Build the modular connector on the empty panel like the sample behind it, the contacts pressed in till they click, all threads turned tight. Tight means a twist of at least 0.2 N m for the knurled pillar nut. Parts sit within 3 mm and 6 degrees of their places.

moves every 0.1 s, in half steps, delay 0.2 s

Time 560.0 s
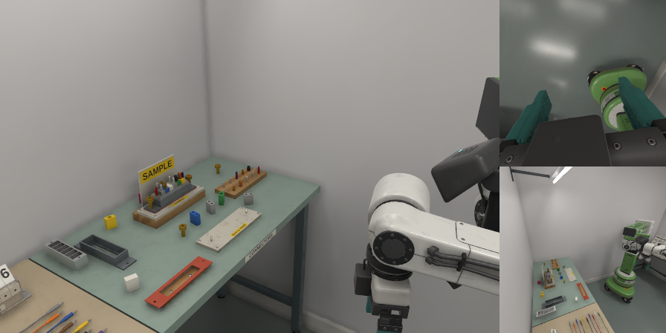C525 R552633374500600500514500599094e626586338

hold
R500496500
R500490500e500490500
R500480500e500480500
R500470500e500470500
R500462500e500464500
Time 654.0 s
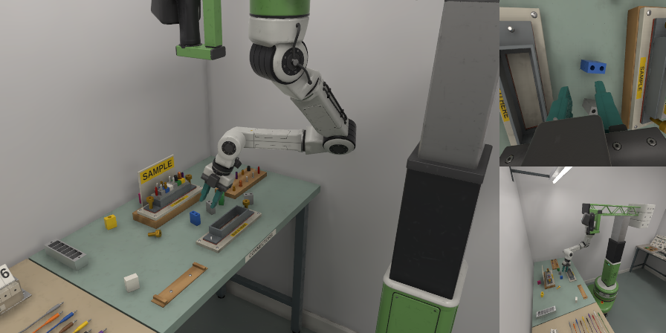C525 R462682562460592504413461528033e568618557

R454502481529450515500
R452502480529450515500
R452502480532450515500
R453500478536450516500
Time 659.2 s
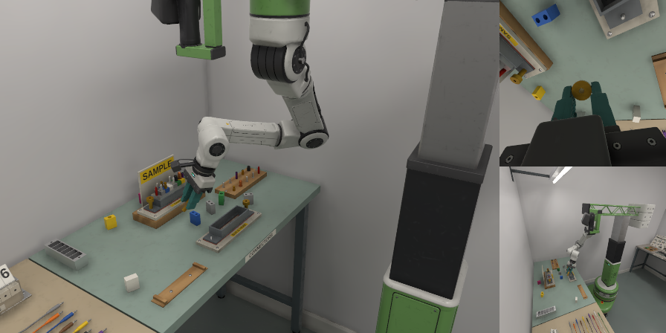C525 R456667535468594512561530427024e543620573

R541560494522484451500e364482542
R527568498520486449500e364488519
R519566502517488453500e379494501
R512550502512494466500e408494493
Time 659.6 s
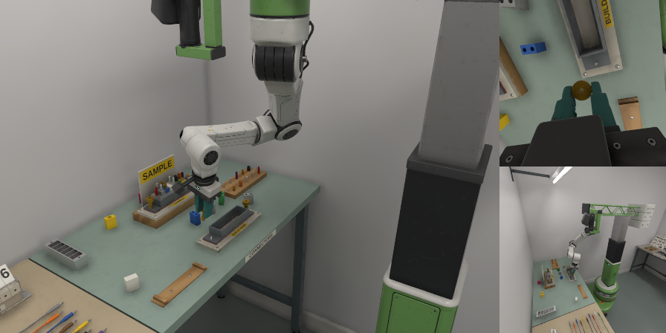C525 R466677533501597525579515441024e517616581

R506532502509496479500e437492496
R503516502503498490500e467494499
hold
hold
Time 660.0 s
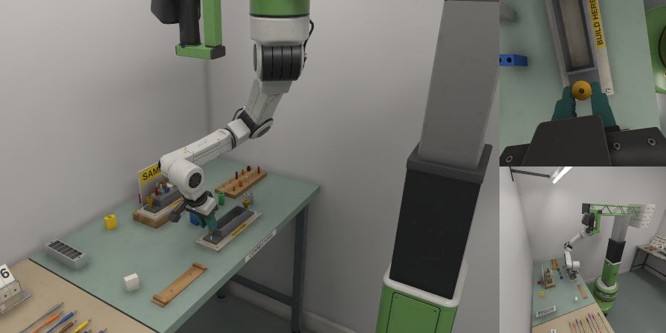C525 R469687533521592534584501445024e502615580

hold
hold
R500502497e492496501
R500506497e485492503
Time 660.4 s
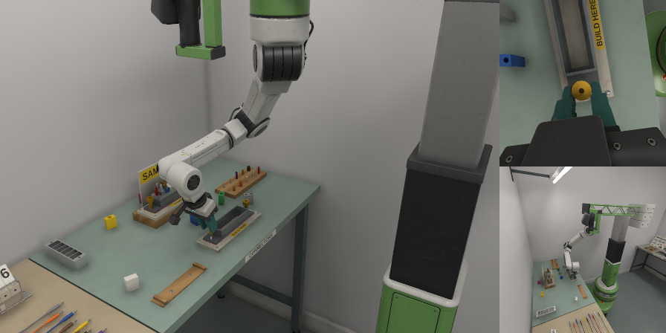C525 R469687533522592534584500445024e502615581

R498508499e483490505
R500506500e485490506
R500506500e485490506
R500508500e483490505
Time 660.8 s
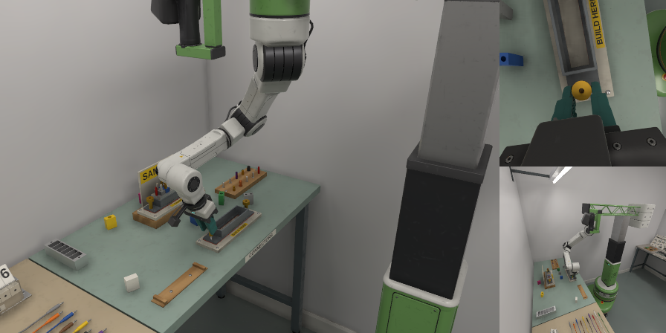C525 R469689533522592534584500445024e498613581

R500508500e485490503
R500506500e485490503
R500506500e483490502
R500506500e483490502
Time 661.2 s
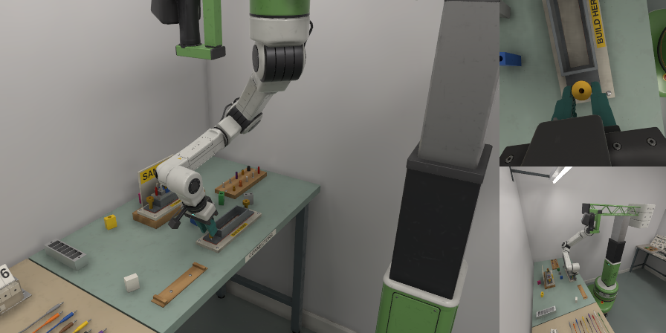C525 R469691533522592534584501445024e495611582

R500500500e500500500
hold
hold
hold
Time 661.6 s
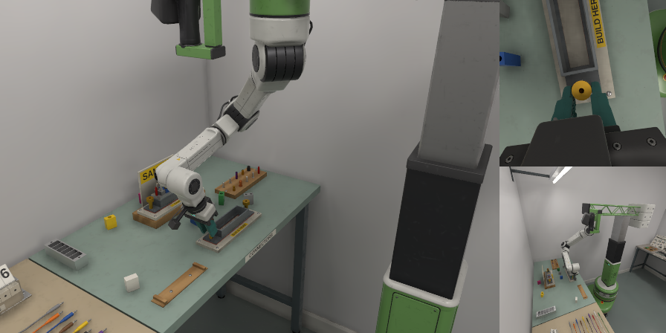C525 R469691533522592534584500445024e494610582

hold
hold
R500500500500500500510
R501500498500500500509
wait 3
R500498500495500503500
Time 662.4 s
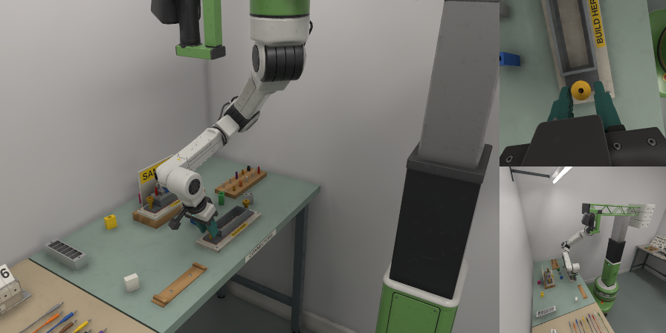C525 R469691533522592534584500445034e494610582

R500498503488500508500
R502498504482500513500
R502498504475500516500
R502498501472500516500
